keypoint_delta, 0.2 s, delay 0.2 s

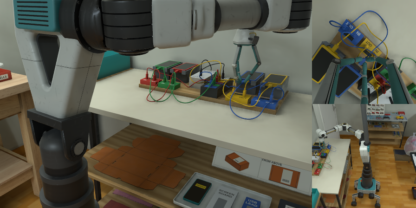R 343 313 1054, 5 100 -1, -93 5 35, 10, tips 0 -12 200, 9 8 199, -8 7 198. Base. Camera 403, 0 36 93, 100 0 0

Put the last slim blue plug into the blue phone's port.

R514508524478499480497497472t500514495i487490494m511491495 B500500500
